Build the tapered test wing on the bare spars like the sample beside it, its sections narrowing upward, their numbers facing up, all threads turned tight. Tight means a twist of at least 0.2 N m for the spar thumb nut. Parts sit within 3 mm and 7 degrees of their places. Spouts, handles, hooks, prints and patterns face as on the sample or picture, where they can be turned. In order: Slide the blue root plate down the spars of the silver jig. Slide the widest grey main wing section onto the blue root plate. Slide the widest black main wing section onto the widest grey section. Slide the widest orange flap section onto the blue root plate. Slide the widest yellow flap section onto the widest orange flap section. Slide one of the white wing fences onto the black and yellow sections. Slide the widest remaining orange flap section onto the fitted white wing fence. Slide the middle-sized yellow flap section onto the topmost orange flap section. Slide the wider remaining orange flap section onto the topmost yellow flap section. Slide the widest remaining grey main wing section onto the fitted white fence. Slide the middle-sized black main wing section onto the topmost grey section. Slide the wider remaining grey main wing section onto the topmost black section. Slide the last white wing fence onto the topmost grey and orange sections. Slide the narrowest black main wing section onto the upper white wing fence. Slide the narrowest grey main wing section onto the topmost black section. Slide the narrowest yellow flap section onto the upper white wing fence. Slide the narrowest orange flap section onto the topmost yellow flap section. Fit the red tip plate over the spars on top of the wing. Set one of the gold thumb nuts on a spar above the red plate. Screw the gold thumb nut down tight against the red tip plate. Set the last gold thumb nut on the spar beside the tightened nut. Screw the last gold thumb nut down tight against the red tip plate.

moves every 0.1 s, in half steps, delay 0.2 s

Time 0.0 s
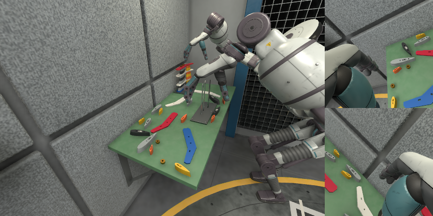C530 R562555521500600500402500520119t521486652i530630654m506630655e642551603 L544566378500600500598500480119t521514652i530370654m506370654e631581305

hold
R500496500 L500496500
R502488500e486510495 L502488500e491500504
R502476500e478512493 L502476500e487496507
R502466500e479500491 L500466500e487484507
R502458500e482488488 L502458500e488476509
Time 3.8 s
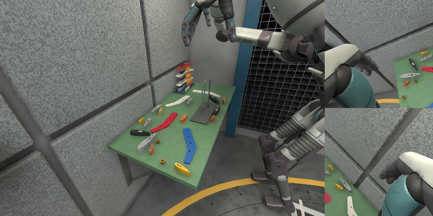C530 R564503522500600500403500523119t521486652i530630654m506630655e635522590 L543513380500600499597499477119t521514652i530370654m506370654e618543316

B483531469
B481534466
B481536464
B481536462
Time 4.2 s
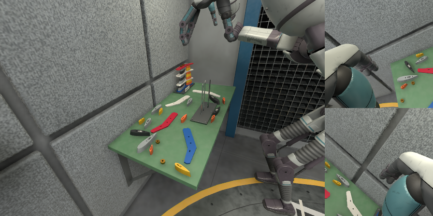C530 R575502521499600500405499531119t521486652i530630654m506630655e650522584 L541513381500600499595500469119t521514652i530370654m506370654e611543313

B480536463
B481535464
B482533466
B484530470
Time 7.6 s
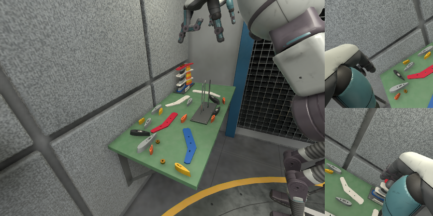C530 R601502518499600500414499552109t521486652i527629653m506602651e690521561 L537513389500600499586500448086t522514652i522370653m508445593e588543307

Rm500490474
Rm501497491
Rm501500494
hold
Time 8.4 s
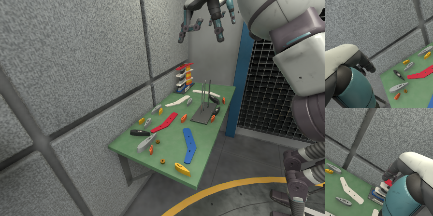C530 R601502518499600500414499552085t521486652i522629653m509554593e690521561 L537513389500600499586500448086t522514652i522371653m508445593e588543307

R508554506495506503500t500510501i500487500e557498531 L494552510500526500500t500490501i500512500e524512463
R511580510489510507500t500511501i500489500e580502539 L492578517500542500500t500489500i500510500e524532465
R514600513486512510500t500511500i500490499e599506541 L487596522500554500500t500489500i500510500
R514612515485514512500t499510499i500490493e590530537 L485600522502558500500t500489500i500511494
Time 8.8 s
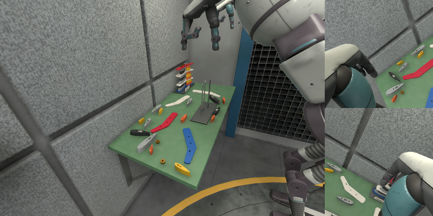C530 R602511519498600497416500555068t522495654i522612655m508554593e697521564 L536521391500600499577499436068t522505653i522387654m508445593e591544302

R516618514485516512500t500510500i502489488e572558531 L485600522502560500500t500489500i501511488
R516620514483516513500t500509499i503490484e565578527 L485598522502562500500t500490498i501505492
R514614515483516513500t501509494i503491487e566574522 L486590524502562500500t500490491i501503492
R516618514483518513500t501511486i501497492e569568517 L486590524500560498500t502490490i500501499
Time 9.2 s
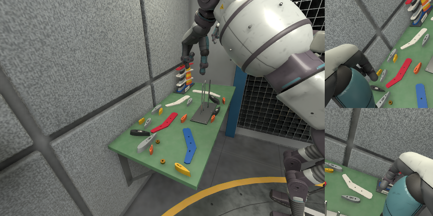C530 R605535521489599488423499563047t521508653i523597646m508554593e715527572 L533542396499600499542500409047t522491653i523402646m508445593e595553298

R518618512485518514500t502511482i500498497 L487586528500560500500t501488499i501510496m500500497
R518616512486516516500t501507487 L485584531500562500500t500502503i500501499m500500499
R516618513485516514500t501504492 L486584533498562500500t500500494i500499498
R516618514487516514500t500500501i500499500e566556501 L487582536498560500500t500495495i500502500m500501500
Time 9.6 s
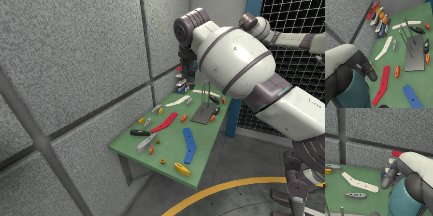C530 R608560523476595478431500573030t524522638i525591635m508554593e729542576 L531561402499600501497501400032t523478647i523408642m508445592e592561303

R516618513489516515500t500504501i501494498m500500498e566550500 L488582534498560499500t499502497i500498500m500500501
R518614512489514515500t500501499i500499500m500500499e561550495 L492584527498562499500t500501496
R515596509490512511500t500502499i500499500e546552494 L497586521498562500500e481518556
R512572505494508508500t500500497i499503501m500500501 L503588518498560500500e485496537
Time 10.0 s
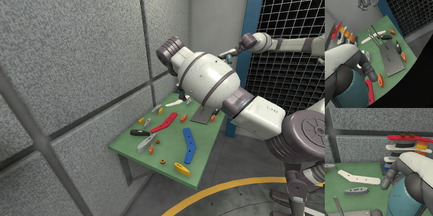C530 R611585526463589473440500580026t524525636i525588634m508554592e743555576 L528579409500600501453501412032t523479644i524407641m508446592e586569317

R507544502497504505500 L505590513498560500500e485484531
R502522501499502502500 L506594509498562500500e485484531
R500510502i500501500 L508600508500562500500e487482528
L512602505500560500500e487482528
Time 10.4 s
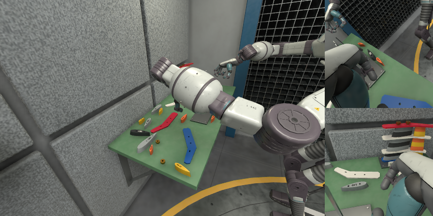C530 R613598527458586471444500583026t524526633i525590635m508554593e751563575 L529599412500600500418500442035t523480639i523404641m508445593e583570327

L513602503499558502500e489488530
L515608502499554502500e490500532
L513602501500538500500e496514524
L513592501500516500500e503528512
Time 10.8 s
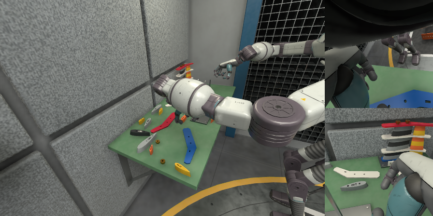C530 R612599527457586471445500583026t524526633i525591635m508554593e751564575 L531622413500600500401500483035t523480639i523404641m508445593e580567333

L511574501e505528505
L508554500
L506532500
L502516501
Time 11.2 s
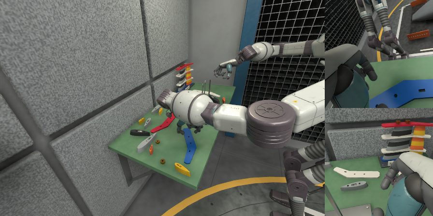C530 R612599527457586471445500583026t524526633i525591635m508554593e751564575 L534640413500600500400500495035t523480639i523404641m508445593e580572337

L500506502
L500502500
hold
hold
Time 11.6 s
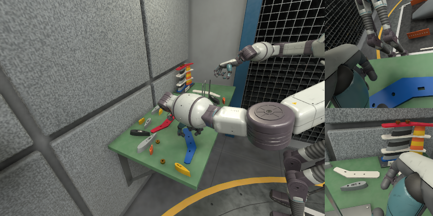C530 R613599527457586471445500583026t524526633i525591635m508554593e751564575 L534644414500600500400500495035t523480639i523404641m508445593e581574337

L503510495500502500500
L504522493
L504538491
L502544493498500500500
L501536498
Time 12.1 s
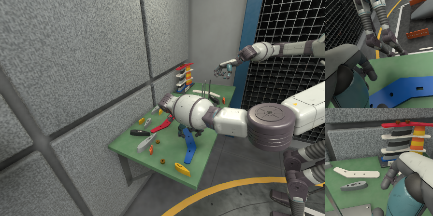C530 R613599527457586471445500583026t524526633i525591635m508554593e751564575 L535646413500600500400500496035t523480639i523404641m508445593e581575337

L500520500
hold
hold
hold
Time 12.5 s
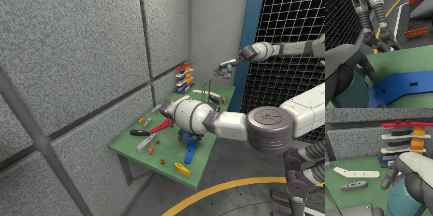C530 R612599527457586471445500583026t524526633i525591635m508554593e751564575 L535653412500600499400500496035t523480639i523404641m508445593e582578337

L500502500
L500506500
L500508502
L500508502
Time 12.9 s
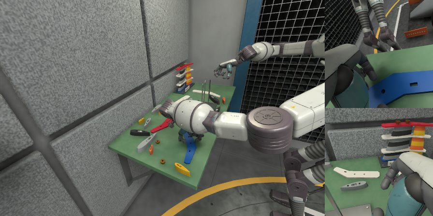C530 R613599527457586471445500583026t524526633i525591635m508554593e751564575 L535654412500600500400500496035t523480639i523404641m508445593e582578337

L500508500
L500508500
L500506500
L500500500
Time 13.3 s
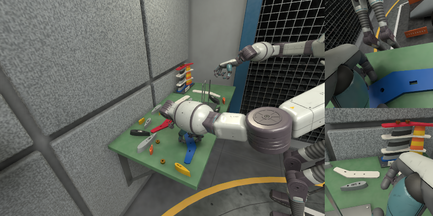C530 R613599527457586471445500583026t524526633i525591635m508554593e751564575 L535655412500600499400500496035t523480639i523404641m508445593e582579338

hold
hold
hold
hold
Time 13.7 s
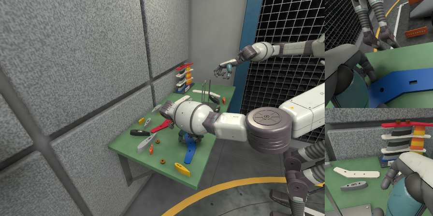C530 R613599527457586471445500583026t524526633i525591635m508554593e751564575 L535655412500600499400500496035t523480639i523404641m508445593e582579338

hold
L500500498502500500500t501497495i501502495
Lt501495494i501505494
hold
L500502500t500496498i501504498
L500504500i501504500
Li501505500
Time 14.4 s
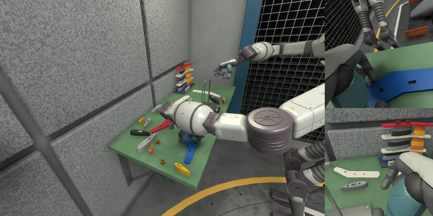C530 R612599527457586471445500583026t524526633i525591635m508554593e751564575 L535655412500600500400500496028t524475634i524408635m508445593e582579338

Lt500499501i500503499
Lt500490499i501511496m500500497
Lt501481496i503519492m500501496
Lt502478494i504521491
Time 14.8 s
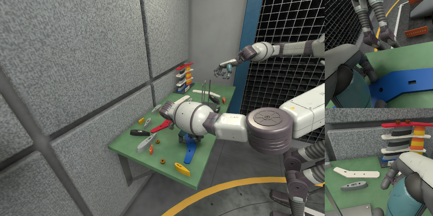C530 R613599527457586471445500583026t524526633i525591635m508554593e751564575 L535656412500600500400500496027t524475634i525410635m508445593e582579338

Lt502476491i504523490m500500496
L500502500500500500500m500500496
Lm500500496
Lm500500496
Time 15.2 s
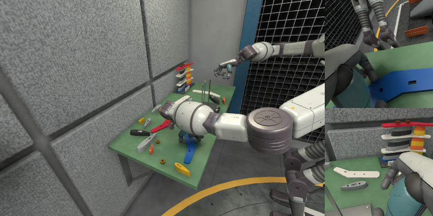C530 R613599527457586471445500583026t524526633i525591635m508554593e751564575 L535656412500600500400500496026t524475635i525411635m508446588e582579338

L498500500
L498486500m500500496
L501468504500496500500
L512438514500480500500m500499497
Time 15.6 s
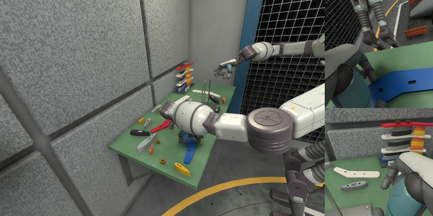C530 R613599527457586471445500583026t524526633i525591635m508554593e751564575 L535655412500600500400500496026t524475635i525411635m508446583e582579337

L525418525500460500500
L537406538502446500500e509472446
L548406550502438500500m500499499e510472444
L549408555501434498500e514474443
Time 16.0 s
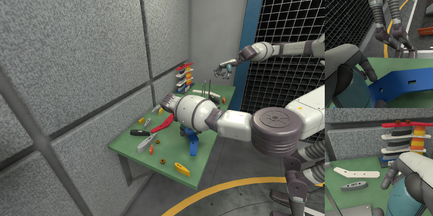C530 R612599527457586471445500583026t524526633i525591635m508554593e751564575 L539642416499600500403499476027t524475635i525411635m508445580e582576332

L547414556503432497500e515476447
L540416558504432499500e514476451
L536420559504432499500e512478460
L532424562503432497500e507476471
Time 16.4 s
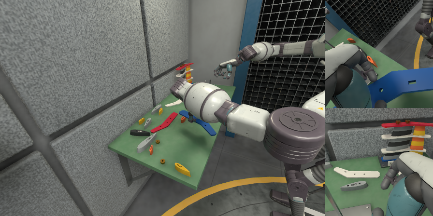C530 R612599527457586471445500583026t524526633i525591635m508554593e751564575 L549623427499600499426498433027t524475635i525411635m508444579e585570321

L527424563504432499500e503470481
L519428567504434499500e498472492
L514428571504434499500e491472506
L511430576504432499500
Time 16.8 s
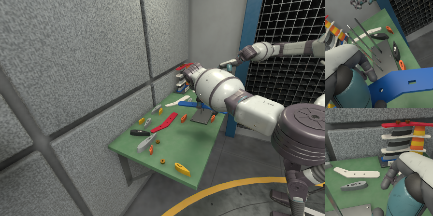C530 R612599527457586471445500583026t524526633i525591635m508554593e751564575 L555606441500600499467499406027t524475635i525411635m508444579e586564315

L510432578502432501500
L509436582502434501500
L512440588502434501500
L516446595502432501500
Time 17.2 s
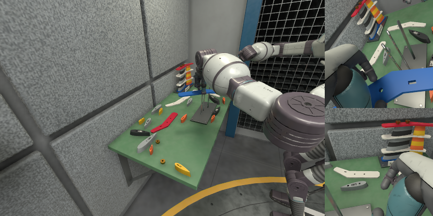C530 R612599527457586471445500583026t524526633i525591635m508554593e751564575 L557592457501600499517499401027t524475635i525411635m508444579e583558320

L522456602500432502500e467474612
L528474602500438502500e471478621
L531488597501444504500e479486625
L530502583500454502500e486494615
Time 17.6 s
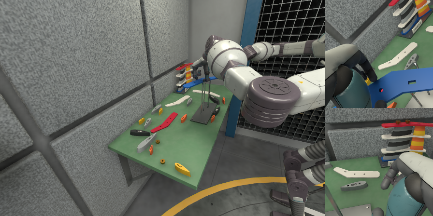C530 R612599527457586471445500583026t524526633i525591635m508554593e751564575 L561582477501600500562499421027t524475635i525411635m508444579e576554340

L526504568500464502500
L518508545500476502500
L511510526500484502500
L502512510
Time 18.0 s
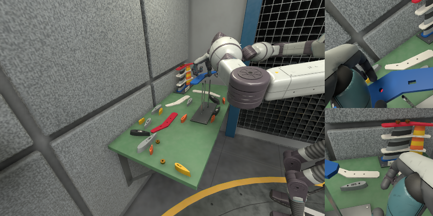C530 R612599527457586471445500583026t524526633i525591635m508554593e751564575 L567582493501600500583499444027t524475635i525411635m508444579e573552363

L501510504
hold
hold
L500498500500498500500
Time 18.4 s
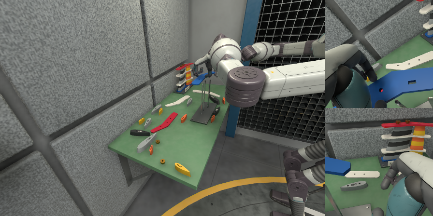C530 R612599527457586471445500583026t524526633i525591635m508554593e751564575 L568585495500600501586500448027t524475635i525411635m508444579e573553368

hold
hold
hold
L504500499
L508502500498502500500
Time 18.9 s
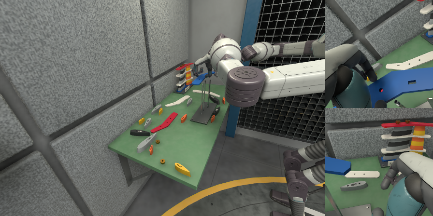C530 R612599527457586471445500583026t524526633i525591635m508554593e751564575 L568584496500600501586500449027t524475635i525411635m508444579e573553369

L510502499
L510500499
L510500499500500498500
L510502499
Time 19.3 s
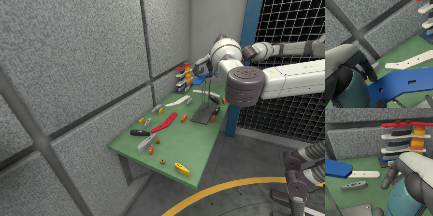C530 R612599527457586471445500583026t524526633i525591635m508554593e751564575 L569585495500600500586500448027t524475635i525411635m508444579e573553369

L510502499
L510500499498500499500
L511500501
L509500502
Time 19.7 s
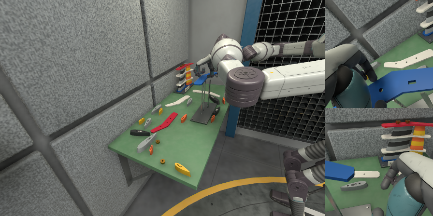C530 R612599527457586471445500583026t524526633i525591635m508554593e751564575 L571585495501600499586499448027t524475635i525411635m508444579e573554369

L510502499500502500500
L508502500
L506504499
L502508500500500498500
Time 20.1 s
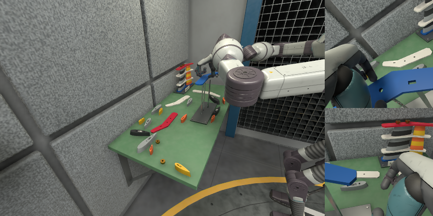C530 R612599527457586471445500583026t524526633i525591635m508554593e751564575 L574586495501600499585498448027t524475635i525411635m508444579e573554370

L500512500
L500512500e500496500
L500510500e500496500
L500508500
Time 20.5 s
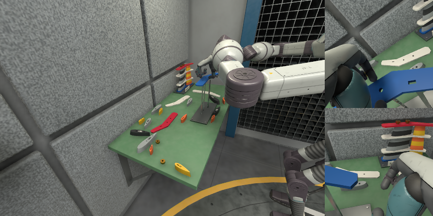C530 R612599527457586471445500583026t524526633i525591635m508554593e751564575 L574588495502600498585497448027t524475635i525411635m508444579e573555370

L500510500
L500512500
L500512500
L500510500t501476490i504523491
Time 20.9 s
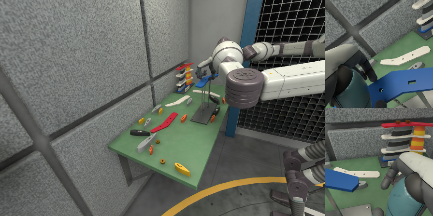C530 R613599527457586471445500583026t524526633i525591635m508554593e751564575 L574590495502600499585497448027t524475635i525411635m508444579e573555370

L500510500
L500510500
L500512498
L500510498
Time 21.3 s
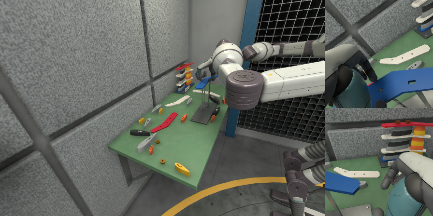C530 R612599527457586471445500583026t524526633i525591635m508554593e751564575 L574592495502600498585497448027t524474635i525410636m508444579e573557370

L500510500
L500510500
L500512500
L500512500
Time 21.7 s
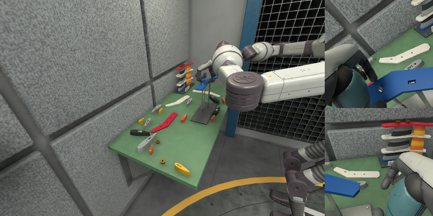C530 R612599527457586471445500583026t524526633i525591635m508554593e751564575 L574595495502600499585497448027t524474634i525410636m508444579e573558369

L500512500
L500510500
hold
hold
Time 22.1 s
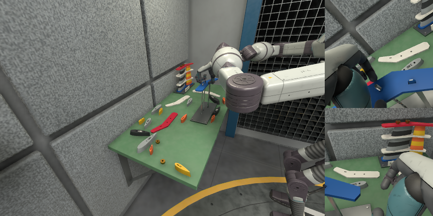C530 R612599527457586471445500583026t524526633i525591635m508554593e751564575 L574597495502600499585497448027t524474634i525410636m508444579e574559369

hold
R495500497
R490500492
R480500485
R469500477500500502500
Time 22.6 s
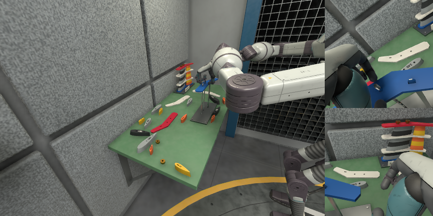C530 R612599527457586471445500583026t524526633i525591635m508554593e751564575 L574598495502600499585497448027t524474634i525410636m508444579e574560369

R462502473
R460502471
R460500473e445508494
R462498475
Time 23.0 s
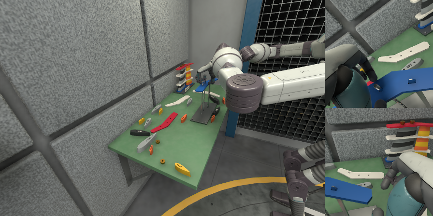C530 R606599522457585471445500583026t524526633i525591635m508554593e743567574 L574598495502600499585497448027t524474634i525410636m508444579e574560369

R470498479 L500500500
R480502485
R487500491
R493500496
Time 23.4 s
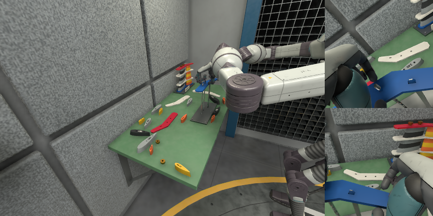C530 R598599517457586471445500583026t524526633i525591635m508554593e732569573 L574598495502600499585497448027t524474634i525410636m508444579e574560369

hold
hold
Rt500501500i500498500
Rt500504500i500495500
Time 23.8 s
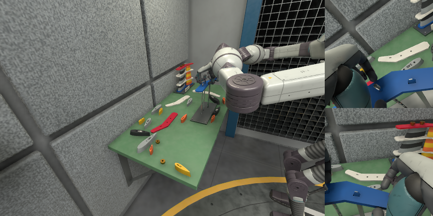C530 R596599516457585472445500583026t524526633i525591635m508554593e729570572 L574598495502600499585497448027t524474634i525410636m508444579e574560369

hold
Rt501504500i501495500
Ri501495500
Rt500502500i500495500
Rt500502500i500495500
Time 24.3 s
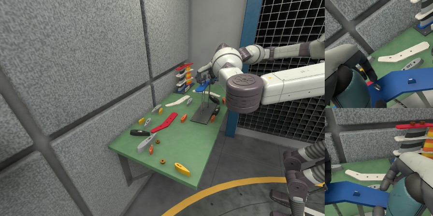C530 R596599516457585471445500583019t524530633i525585635m508554593e729570572 L574598495502600499585497448027t524474634i525410636m508444579e574560369

Rt500501500i500498499m500500499
Rt501505498i501495497m500500496
Rt501508497i502492496
Ri501492497m500500496
Rt500509498i501490497m500500496
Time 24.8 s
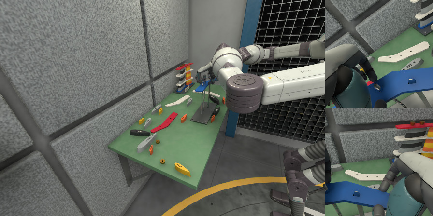C530 R596599516457585471445500583016t525532633i526582635m508554590e729570572 L574598495502600499585497448027t524474634i525410636m508444579e574560369

Rm500500496
Rm500500496
Rt501509497i502490496m500500496
Lt500482494i503519493
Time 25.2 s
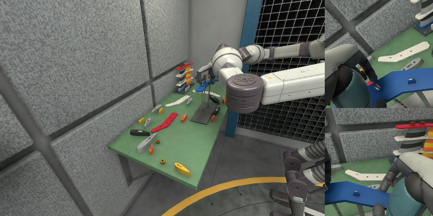C530 R596599516457585471445500583015t524532633i526582635m508554586e729570572 L574598495502600499585497448027t524474634i525410636m508444579e574560369

Rm500500496 Lt500494498i501507498
Lt500501500i500499500
hold
Rm500501498 Lt500502500i500498500
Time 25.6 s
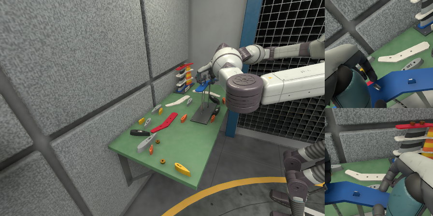C530 R596599516457585471445500583015t525532633i526582635m508554581e729570572 L574598495502600499585498448027t524474634i525410636m508444579e574560369

Lt500502500i500497500m500500501
Lt498505505i499495503m500501506
Lt498506507i498494506m500500507
Lt496504506m500500507
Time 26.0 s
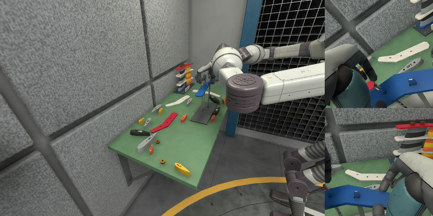C530 R596599516457585472445500583016t525532634i526582635m508555579e729570572 L574598495502600499585497448030t524476634i525408637m508444580e574560369

Lt500501502i499499503m500500507
Lm500501506
R500508500 L500492500m500501505
R500518500 L500478500
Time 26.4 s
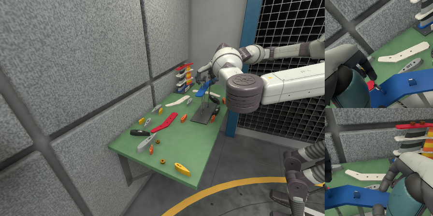C530 R596599516457586472445500583016t525532634i526582635m508555579e729570572 L574598495502600499585497448037t522481641i523403642m508445589e574560369

R500534500 L500458500
R500546500 L500446500
R500552500 L500450500
R500554502 L500462500
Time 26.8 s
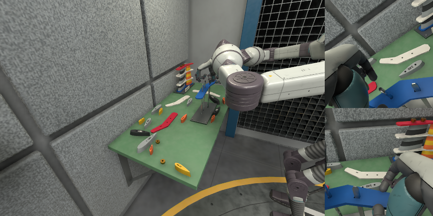C530 R596604516457586471445500583016t525532634i526582635m508555579e730572572 L574591495502600499585498448035t523480640i523403643m508446593e574558369

R500554502 L500478502
R500554500 L500488502
R500552500 L500496500
R502552500
